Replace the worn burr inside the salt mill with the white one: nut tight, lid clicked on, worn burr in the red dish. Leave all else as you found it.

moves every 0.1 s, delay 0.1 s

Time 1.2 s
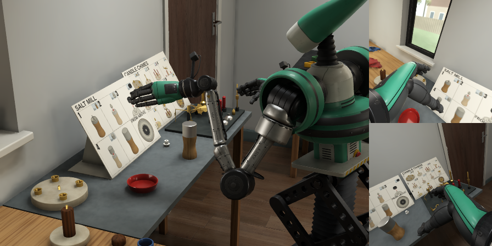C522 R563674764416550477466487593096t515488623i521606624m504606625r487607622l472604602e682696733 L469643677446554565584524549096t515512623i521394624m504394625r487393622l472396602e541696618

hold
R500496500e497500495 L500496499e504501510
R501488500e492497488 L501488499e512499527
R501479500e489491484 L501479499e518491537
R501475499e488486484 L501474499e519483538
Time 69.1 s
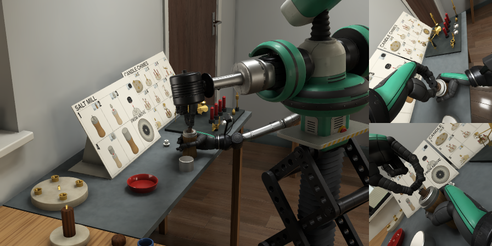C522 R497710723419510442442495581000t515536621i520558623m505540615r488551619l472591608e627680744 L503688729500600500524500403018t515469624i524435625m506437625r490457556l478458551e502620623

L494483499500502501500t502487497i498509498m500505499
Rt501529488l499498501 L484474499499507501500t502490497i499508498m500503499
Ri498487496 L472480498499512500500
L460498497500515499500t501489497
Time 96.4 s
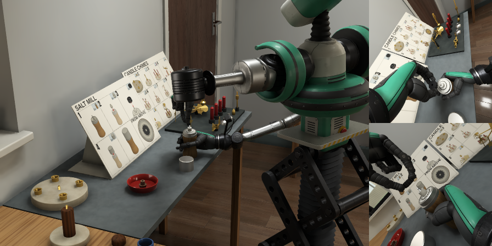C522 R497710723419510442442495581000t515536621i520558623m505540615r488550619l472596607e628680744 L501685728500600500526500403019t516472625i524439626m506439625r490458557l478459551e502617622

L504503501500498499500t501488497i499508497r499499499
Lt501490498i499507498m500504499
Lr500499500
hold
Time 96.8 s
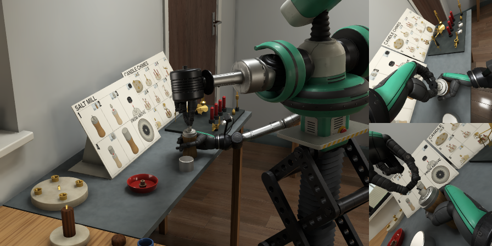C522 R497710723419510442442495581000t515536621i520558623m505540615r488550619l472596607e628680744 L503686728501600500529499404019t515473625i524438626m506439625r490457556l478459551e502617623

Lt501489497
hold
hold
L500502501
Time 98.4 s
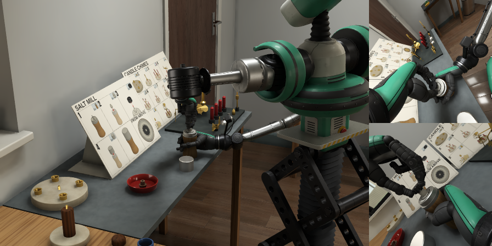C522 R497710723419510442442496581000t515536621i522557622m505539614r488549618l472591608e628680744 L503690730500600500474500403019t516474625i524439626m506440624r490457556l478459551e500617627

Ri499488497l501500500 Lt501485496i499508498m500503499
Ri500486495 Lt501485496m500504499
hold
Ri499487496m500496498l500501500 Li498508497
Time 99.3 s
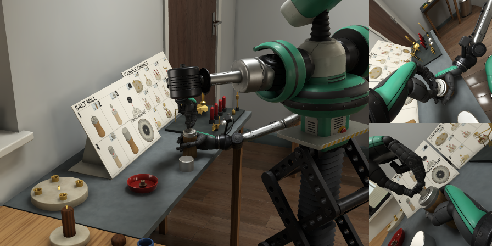C522 R497709723419509442442495581000t515536621i522559623m505539615r488550619l472593608e627680745 L503690729500600500468500405018t516473625i524439626m506440624r490457556l478459551e500617628

Rl501498501 L499502498499544500500m499506498
Rm500496496l500493503 L500502499500549500500e490497539
Rl499500500 L500502500500550500500
Rm500496497l500496501 L500501500500550500500
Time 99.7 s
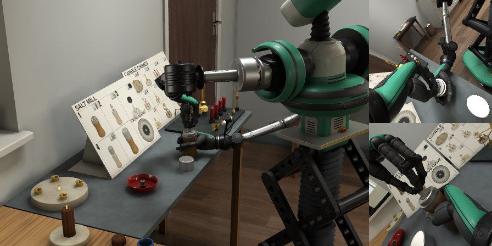C522 R497710723419510442442496581000t515536621i522558623m505539615r488550619l473592608e627680744 L503690729500600500422500438018t516472625i524439626m506440625r490457556l478459551e496616639

Ri499487496 L500502500499550500500e497500547
L500501500499550501500
L499501500499550501500
L499502500499550501500i497513495e505498540
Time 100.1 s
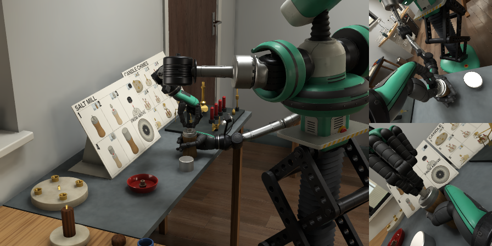C522 R497710723419510442442496581000t515536621i522558623m505540614r488550619l472589609e627680745 L503690729500600501400500507018t516472625i524439626m506440625r490457556l478459551e495616658

L500501500500548501500
L500501500499541501500
L499501499499531501500e505496519
L499501499499518501500
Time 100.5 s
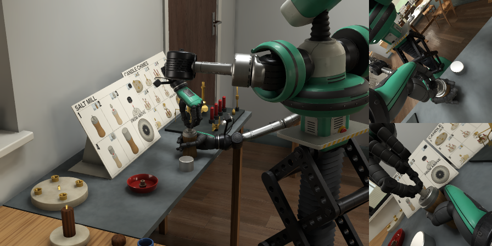C522 R497710724419509442442496581000t515536621i522558623m505540614r488550619l472589609e627680745 L504690729501600501427500568018t516472625i524438626m506439625r490457556l478459551e497616672

Ri498488496l501500500
hold
Ri499485495m500496498r501499500l502501500
Ri500483494m500496497r501498499l500496501 L499501500500499501500t500486497i499510497m500505498
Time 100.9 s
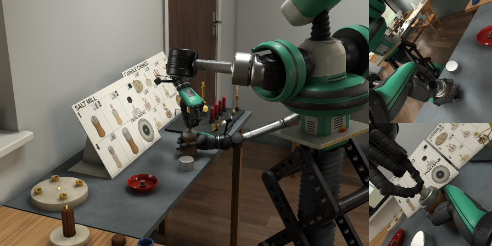C522 R497710723419510442441496581000t515536621i520558623m505540615r488550619l473590609e627680745 L504690729501600500438500579018t516472625i523438626m506439625r490457556l478459551e498615675

Ri499484495l499496501 L499501500500496501500t500495499i500504499m500502499
Ri499488497l499498501 L499501500500490501500t500501500i500499500m500499500
L499501499500473501500t500501500i499499500m500499500
Ri499485495r500499500 L499501499499457501500t500502500i499498500m500499500
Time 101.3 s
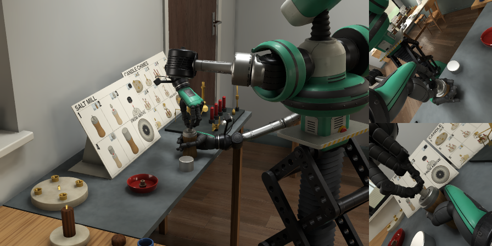C522 R497709723419509442441496581000t515536621i521559624m505539614r488550619l472589609e627680745 L504690729501600501430500571021t515473625i524436626m506438625r490457556l478459551e497615674

Ri499482493l500499500 L499500499499450501500t501502500i499498500m500498500e494502467
L499500499500448501500t501505499i500493499m500494499r500501501l500501501
Ri499485495m500497498l501499500 L500499499500447501500t500504500i500493499m500493500r500500503l501502503e497498454
Ri498489497 L500499499500448500500t499502500i500496499r500502505l500501505
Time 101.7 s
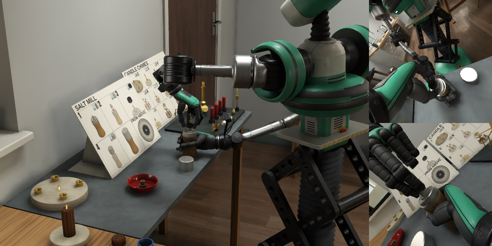C522 R497709723419510442442495581000t516535621i522556622m505539614r488550619l473590609e627680744 L503690729500600500400500506030t516477624i523431626m506433625r490458557l478459551e495617661

L500499499500448500500i500499500r500501503l500501503
Ri499486496 L500499498500448501500t499499500r500503504
L500499499501447501500r500502504l500500502e509498453
L500499499501448501500
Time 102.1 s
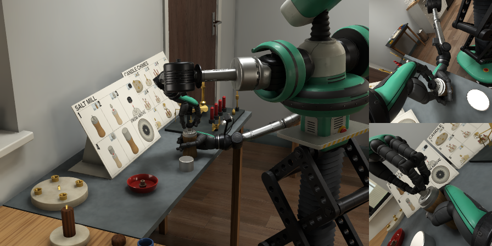C522 R497710723419510442442495581000t516535621i521558624m505539614r488549619l473590609e627680744 L503690729500600499424499435033t515478625i523429626m506430625r490460562l478461555e496617641

Ri499484494l500501500 L500499499501453501500r500500502
L501499500501458501500l501500502
L501499500501461500500r500499501
Ri499487496 L501498500501463500500r500499501
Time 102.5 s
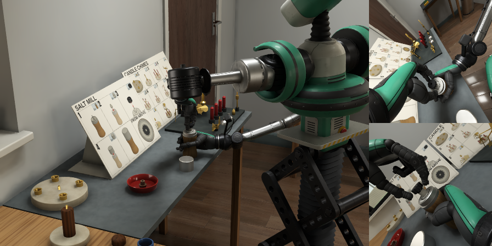C522 R497710723419510442442495581000t516535621i522557623m505539614r488550619l473591608e628680744 L503690729500600499481499402033t515477625i523429626m506430625r490461565l479461558e500617627

L501499500500463501500l500500501
L501499500500462501500
Rr499500500l501500500 L500499501501460501500
L500498501501458501500
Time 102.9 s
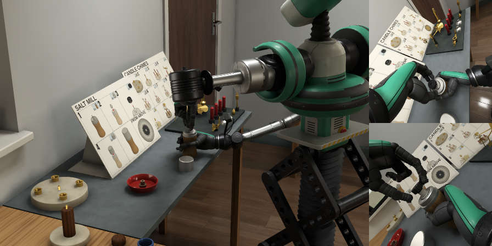C522 R497710723419510442442495581000t516535621i522558623m505539614r488550619l473592608e628680744 L503690728501600499536499407033t515477625i523429626m506430625r490460566l479461559e501618624

L501499500500454501500
Rl501500500 L501499500499451501500e486494545
L500500501499449501500
L500500501499448501500
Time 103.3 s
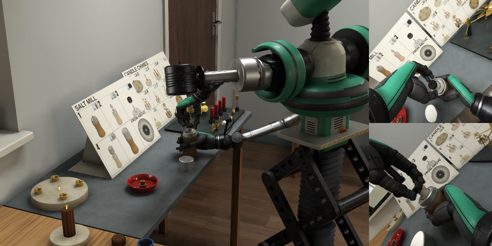C522 R497710723419510442442495581000t515535621i522558623m505539614r487551619l473593608e628680744 L503690728501600500587499451033t515477625i523429626m506430625r490460566l479461559e497617636

Rm500498499l501501500 L501500500499448501500e495499556
L501499500499450501500
L501499500499458500500
L501500499498468500500
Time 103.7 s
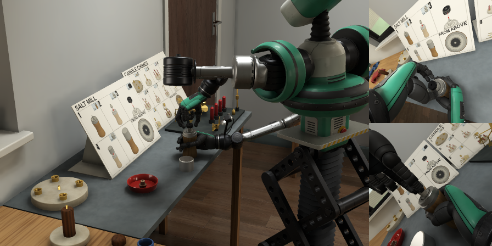C522 R497710723419510442442495581000t515535621i522558623m505539615r487551619l473593608e628680744 L503690729500600502597500523033t515477625i523429626m506430625r490460566l479461559e495617658

L501499499498482500500
hold
hold
hold
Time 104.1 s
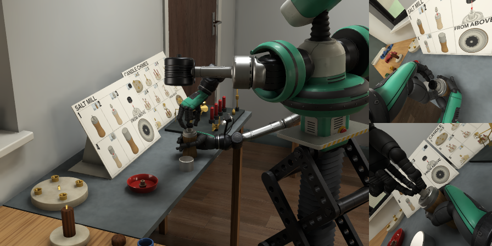C522 R497710723419510442442495581000t515535621i522558623m505539615r487551619l473593608e628680744 L503690728500600500590500544033t515477625i523429626m506430625r490460566l479461559e496619665

hold
L500500501500501500500t500494500i500505500m501505500
L500500501500502500500
L500500500500503500500t500494500i500506500m500505500
L500499499500504500500t500495500i500506500m500505500e500496498
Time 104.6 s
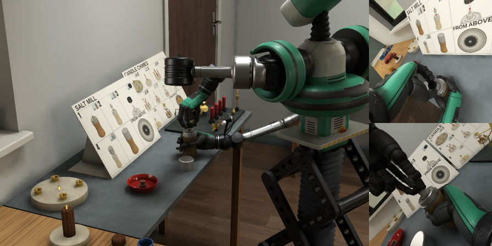C522 R497710723419510442442495581000t515535621i522558623m505539615r487551619l473593608e628680744 L503690729500600500591500542024t515472625i523433626m507434625r490460566l479461559e496619665

Rr501499500l502501499 L501499499500504500500t500500499i500506500m500501500
L501499500500506500500t500498499i500501499m500501499
L500500500500509500500t501491497i500503498m500504498r500500499
L500500500500515500500t501485496i499505498m499507497r500500497l500500497
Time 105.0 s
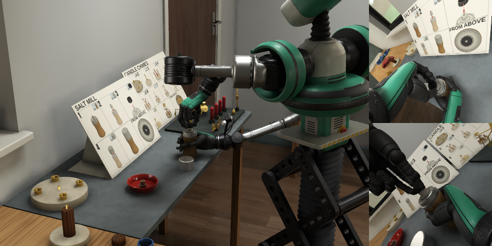C522 R497710723419510442442495581000t515535621i522558623m505539615r488551620l474593608e627680744 L503690729500600500594500534021t515472624i524437625m507435625r490460566l479461559e495618664

L500500499500530500500t501487497l501500497
L500499499501546500500t500488497m500506498r500500497e499494457
L500499499501554500500t499488497i499506499r500500497l501499498
L500499499500555500500t499486496i499506498m500507498l500500498
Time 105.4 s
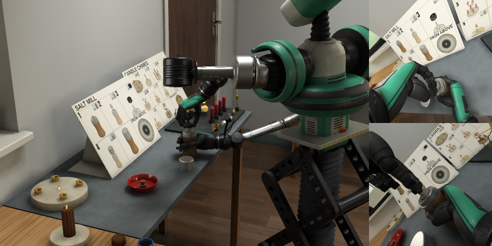C522 R497710723419510442442496581000t515535621i522558623m505539615r488551620l474593608e627680744 L503690729500600500599499484019t517470624i523437625m506436625r490460562l479460556e495617653

L500499499500556500500t499484495i499507498r500500497l500500498
L500499500501555500500t499483495m500507497l500500498
L500500499501550499500r500499497l500499498
L500500499500544499500m500507497l500499498
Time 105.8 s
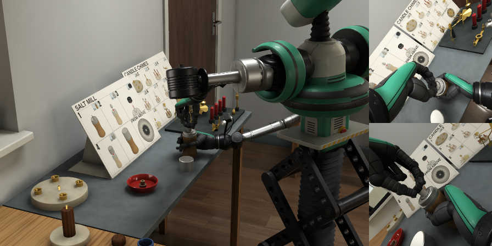C522 R497710723419510442442496581000t515535621i522558623m505539615r488551620l474593608e628681744 L503690729500600499556499417018t516470624i523438625m506437625r491460559l479460553e499618631

Rt502528488m500499499l499502499 L500500500500541499500
L499500500501539499500t498483495r499499498l500499499
L499500500501537499500e498496503
L499500500500537499500
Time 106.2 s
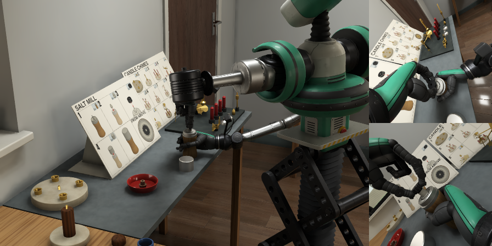C522 R497710723419510442442496581000t516536621i522558623m505540615r488551620l473593608e628681744 L503690728500600499500499400018t516470624i523438625m506436625r490459557l478459552e501619624

L499499500500539499500r500498499
Rt501528489i498488497 L500500500500541499500
L500500501500545499500
Ri499486496m500499500 L500500501500551499500
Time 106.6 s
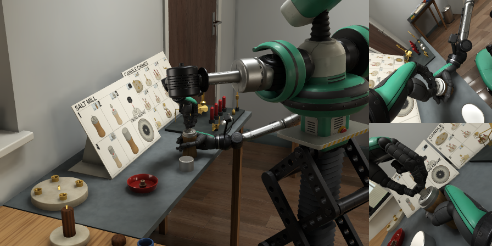C522 R497710723419510442442496581000t516535621i521559624m505540615r488551620l473593608e627680744 L503690728499600500445499416018t516470624i523438625m506436625r490457556l478458551e499617630

L500500501500555499500
L500499501500555499500
L501499501499555499500e496500553
L501500501499556499500
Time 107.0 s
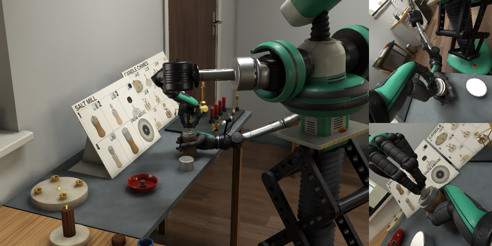C522 R497710723419510442442496581000t516535621i521559624m505540615r488550619l473593608e627680744 L503690729499600501402499480018t516470624i523437625m506436625r490457556l478458551e495618648

L501499502499556500500
L501500501499555500500e506494546
L501500501499549500500
L501499501499538500500
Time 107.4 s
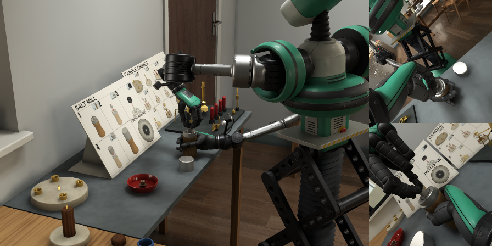C522 R497710723419510442442496581000t516535621i521559624m505540615r488550620l473593608e628680744 L503690729500600501418499558018t516469624i524437625m506436625r490457556l478458551e496617668

L501500500499523500500
L501499500499510500500
hold
Ri499484494l499502499 L501500500t498487496i499507498m500507498
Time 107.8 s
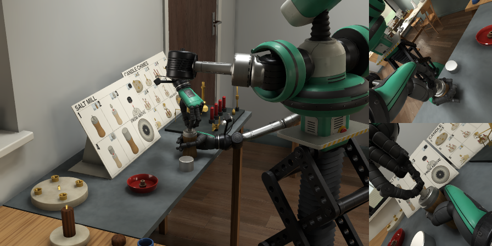C522 R497709723419510442442496581000t516535621i521559624m505540615r488551620l473593608e627680744 L503690729500600501438500578018t515469624i524437625m506435625r490457556l478458551e497616674

Lt497490497i499505498m500506498
L501500500500498500500t499495499i500502499m500503499
L500500500500494500500t501500500i500499500m500501500
Ri499487496 L500500500500480500500t501501500m500499500e498498491
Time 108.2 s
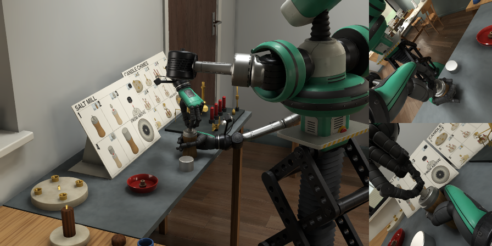C522 R497710723419510442442496581000t516535621i521557623m505540615r488551620l473593608e628680744 L503690729500600500436500577019t515470624i524437625m506435625r490457556l478458551e497616674

L500500500500463501500t501501500i500499500m500499500
L500499499500452501500t500502500i500498500m500498499
L500499499500449500500t500503500i499497500m500497499e494503464
Ri499485495 L500499499500449499500t500506500i499495500m500496500r500501502l500501503
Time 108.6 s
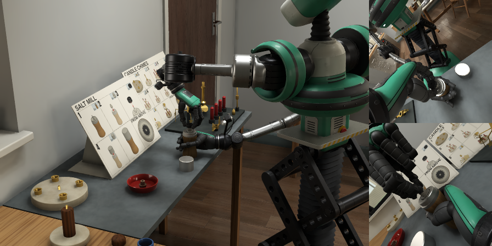C522 R497709723419510442441495581000t516535621i521558623m505540615r488551620l473593608e627680745 L503690729499600500405499531024t515472625i524434625m506433625r490457556l478458551e496617666

L501499499501448500500i500496500m500498500r500502506e499499453
L501499499501448500500t500502500r500501504l501503504
L501499499501448500500r500503504l501502503
L500500499500449500500r500502504l501501503
